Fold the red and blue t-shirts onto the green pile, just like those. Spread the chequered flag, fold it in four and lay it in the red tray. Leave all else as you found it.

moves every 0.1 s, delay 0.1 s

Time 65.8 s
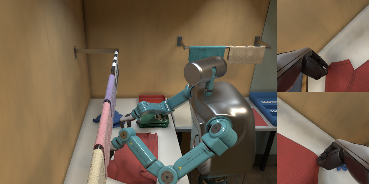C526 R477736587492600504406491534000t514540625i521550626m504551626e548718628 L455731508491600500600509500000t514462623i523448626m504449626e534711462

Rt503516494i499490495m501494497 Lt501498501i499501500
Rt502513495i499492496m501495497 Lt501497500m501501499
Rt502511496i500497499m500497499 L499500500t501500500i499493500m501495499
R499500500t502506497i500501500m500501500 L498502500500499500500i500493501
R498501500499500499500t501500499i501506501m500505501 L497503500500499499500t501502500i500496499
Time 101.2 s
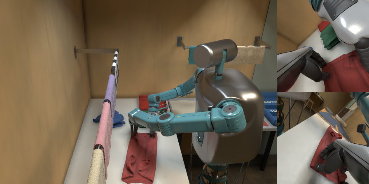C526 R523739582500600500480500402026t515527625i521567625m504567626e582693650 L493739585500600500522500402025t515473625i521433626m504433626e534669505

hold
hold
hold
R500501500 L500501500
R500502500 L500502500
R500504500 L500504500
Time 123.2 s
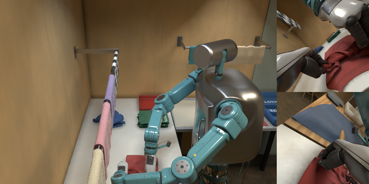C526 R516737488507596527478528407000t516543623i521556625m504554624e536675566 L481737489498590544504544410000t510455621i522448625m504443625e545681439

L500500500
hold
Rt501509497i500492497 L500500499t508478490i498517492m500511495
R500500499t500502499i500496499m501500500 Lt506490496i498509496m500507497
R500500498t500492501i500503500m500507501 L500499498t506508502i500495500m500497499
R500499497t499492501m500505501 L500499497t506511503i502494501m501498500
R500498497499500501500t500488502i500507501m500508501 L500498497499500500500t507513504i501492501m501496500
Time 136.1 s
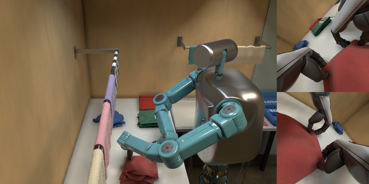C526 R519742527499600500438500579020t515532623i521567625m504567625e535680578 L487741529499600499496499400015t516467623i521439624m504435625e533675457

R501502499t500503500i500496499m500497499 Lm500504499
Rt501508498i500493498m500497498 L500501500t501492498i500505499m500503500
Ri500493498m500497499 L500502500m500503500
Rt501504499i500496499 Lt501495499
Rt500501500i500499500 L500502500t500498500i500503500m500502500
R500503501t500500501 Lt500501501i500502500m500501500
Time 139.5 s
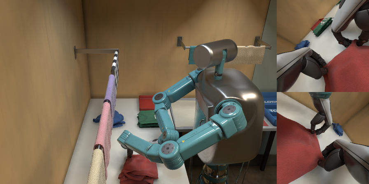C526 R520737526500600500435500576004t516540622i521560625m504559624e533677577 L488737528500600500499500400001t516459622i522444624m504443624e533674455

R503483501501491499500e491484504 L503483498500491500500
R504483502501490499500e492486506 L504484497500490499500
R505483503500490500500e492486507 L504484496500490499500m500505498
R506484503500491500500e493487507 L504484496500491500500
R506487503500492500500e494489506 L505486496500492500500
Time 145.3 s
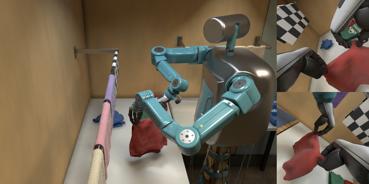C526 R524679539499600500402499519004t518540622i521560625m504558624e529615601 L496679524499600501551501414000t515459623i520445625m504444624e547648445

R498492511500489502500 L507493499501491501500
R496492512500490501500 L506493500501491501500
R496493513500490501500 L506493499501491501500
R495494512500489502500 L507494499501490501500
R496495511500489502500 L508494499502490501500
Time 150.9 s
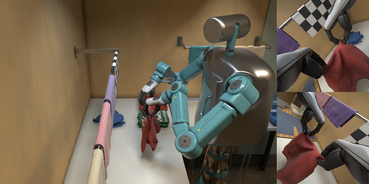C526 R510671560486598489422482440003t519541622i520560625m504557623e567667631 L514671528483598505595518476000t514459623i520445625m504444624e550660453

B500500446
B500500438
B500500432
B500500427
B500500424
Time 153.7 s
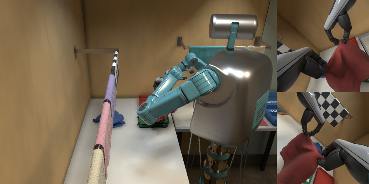C526 R548671622483598500402483502003t517541623i521560625m504558624e639666640 L531671596490598514559518421000t515459623i520445625m504444624e511659516

R484499508500497500500 L490499505499496501500
R483499509500497500500 L489499506499495501500
R483499510500497500500 L488499507499495501500
R482498509500497501500 L488499507500496500500
R482499509501497501500 L488499506500496500500
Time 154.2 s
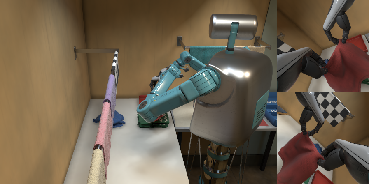C526 R540671627483599499401483497003t517541623i521560625m504558624e633663641 L526671599488599511565517426000t515459623i520445625m504444624e511658519

R482499509501497500500 L488499506499495500500
R482499509500497500500 L488499507499495501500
R482499509500497500500 L487499507499495501500
R482499509500497501500 L488499507499496501500
R482499508500497501500 L488499506499496500500
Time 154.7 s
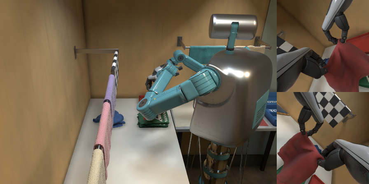C526 R530670632483599499402483491003t517541623i521560625m504558624e625660641 L519670602486599509571516431000t515459623i520445625m504444624e511657522

R482500508501497500500 L488500506500495500500
R481500508501497500500 L488500507500495501500
R482500508501497501500 L488500507499496502500
R482499508501497502500 L488499507499496502500
R482499508501496502500 L488500506500495502500
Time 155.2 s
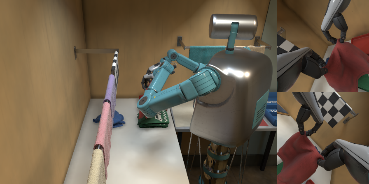C526 R520670636483598499403483486003t517541623i521560625m504558624e617656641 L513670605484599506576516437000t515459623i520445625m504444624e512655525

R482500507501496502500 L487500506500495502500e498494505
R482500507501497502500 L487500506500496502500
R481500507501497502500 L488500507500496502500
R481500508501496502500 L488500507499495502500
R482500507501496502500 L488500507499495502500
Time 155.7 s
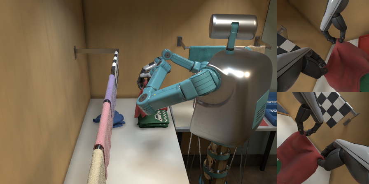C526 R511670640480598499404480479003t518541623i521560625m504558624e610652640 L506670609481598504580518443000t514459623i520445625m504444624e511653528

R482500507501497502500 L488500506500495502500
R482499506501497502500 L488500506500496502500
R483499506502497501500 L488499506500496502500
R485499506502497501500 L490500505500496502500
R487500504501498501500 L492500504500497501500
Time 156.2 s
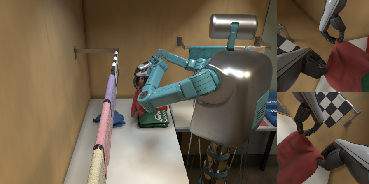C526 R501670644477597500406478472003t518541623i521560625m504558624e601645637 L500670612477597501584520450000t514459623i520445625m504444624e512651532

R491500503500499501500 L494500503499498501500
R494500502500499501500 L496500502
L498500501
hold
hold
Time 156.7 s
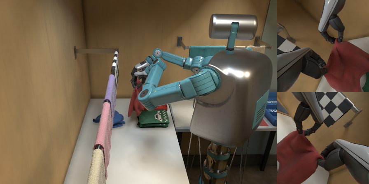C526 R497670645476597500408477470003t518541623i521560625m504558624e597642635 L497670614476597500585521452000t514459623i520445625m504444624e513650533

L500500500
hold
hold
hold
hold
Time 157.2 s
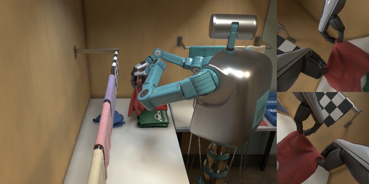C526 R497670645476597500408477470003t518541623i521560625m504558624e597642635 L497670614476597500585521452000t514459623i520445625m504444624e513650533

hold
hold
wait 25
R498501500 L499502500
R496503500 L497504499
R494506499 L494507499
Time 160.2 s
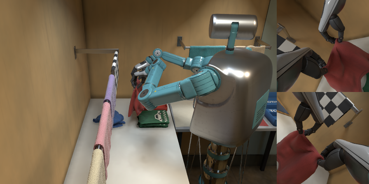C526 R497671645476597500408477470003t518541623i521560625m504558624e597642635 L497670614476597500585521452000t514459623i520445625m504444624e513650533

R493509499 L493509499
R492512499501500500500 L493512499501499500500
R493514499 L494514498
R496516499 L496516499
R499517499 L498517499
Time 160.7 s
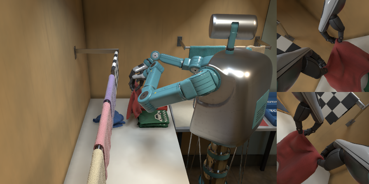C526 R493676645476597500408477469003t518541623i521560625m504558624e593640632 L493676613476597500586521453000t514459623i520445625m504444624e513652531

R503518500 L502518500
R506518500 L506518500e503505498
R508516500 L509517500
R510514500 L510513500
R513511500 L514511500
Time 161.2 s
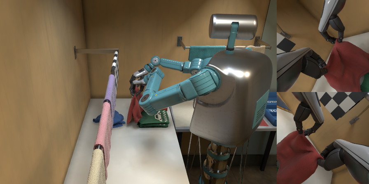C526 R495685645476597501407477469003t518541623i521560625m504558624e595644631 L495685613476597500586522454000t514459623i520445625m504444624e514655530

R516509500 L516509500
R518508500 L518508500
R518508500 L518507500
R518508500 L519508500
R518508500 L518508500
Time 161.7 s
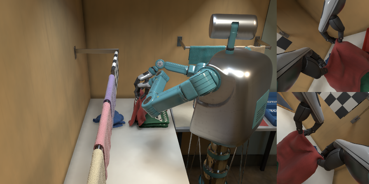C526 R503690644476597501407477470003t518541623i521560625m504558624e604653634 L503690613476597501586522453000t514459623i520445625m504444624e518659530

R517509501 L517509501
R516510501 L516510500
R516510500 L515510500
R516510500 L516509500
R515510500 L516510500
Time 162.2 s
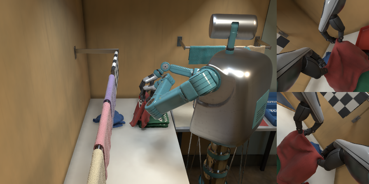C526 R513695644476597501408477469003t518541623i521560625m504558624e615660636 L513695613476597501586522453000t514459623i520445625m504444624e523663532

R515511500 L516511500
R515511500 L514511500
R514510500 L514511500e505503502
R512509500 L512509500
R510508500 L509507500
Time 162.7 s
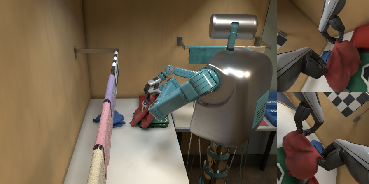C526 R520700644476597501408477469003t518541623i521560625m504558624e621664636 L520700613476597500586522453000t514459623i520445625m504444624e526665532

R507505500 L507506500
R504503500 L505504500
R502502500
hold
L500500500
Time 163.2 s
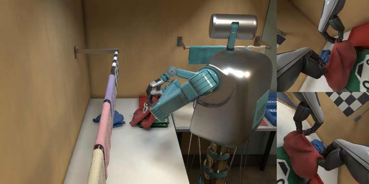C526 R523703644476597501407477469003t518541623i521560625m504558624e624665636 L523703613476597500586522453000t514459623i520445625m504444624e528666533

hold
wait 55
R502501501 L502501500
R504503501500499501500 L504503500
R507505501 L506505501
R509506501 L509507501500500501500
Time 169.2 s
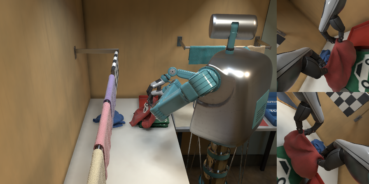C526 R524703645475597501408477469003t518541623i521560625m504558624e625666636 L524703613476597500586522454000t514459623i520445625m504444624e529666533

R511509501500500501500 L512509501
R513511501 L514510501500501501500
R515511502499500501500 L514511501
R515512502499500501500 L515512501499500501500
R515513501500500501500 L515512501
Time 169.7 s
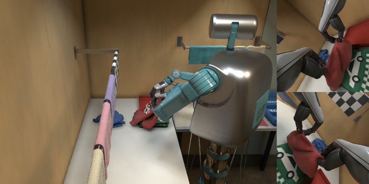C526 R530708645474597500408475469003t518541623i521560625m504558624e632668635 L530709613474597500585523453000t514459623i520445625m504444624e533668534

R515512501500500501500 L515512501500500502500
R515513501500500502500 L515513501
R515513501 L515513500500500501500e507500506
R514513500500500502500 L514513500500500502500e504497508
R514513500500500502500 L514513500500500503500e507498507
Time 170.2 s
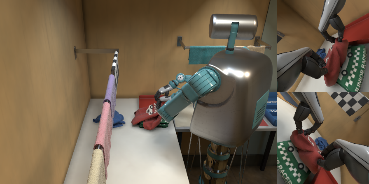C526 R538715646471596500409473469003t518541623i521560625m504558624e640671634 L538715614472596500585525453000t514459623i520445625m504444624e539670536

R514514500499500503500 L514514500
R515513500500500503500 L515513500500500502500
R515514501500500502500 L514514499500500503500
R514514500500500502500 L514514500
R512515500500500503500i500488496 L513514500500500502500
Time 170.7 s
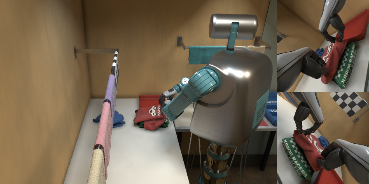C526 R545722646467594500410469469003t518541622i521560625m504558624e647673631 L545722614467594500583529453000t514459623i520445625m504444624e545671539

R511514500500500503500 L512513500500500503500
R510512500500500502500m500496499 L510512500500500503500
R508510500500500502500 L508510500
R506508500 L506508500500501501500e505499504
R504506500500500501500 L504506500e502498504
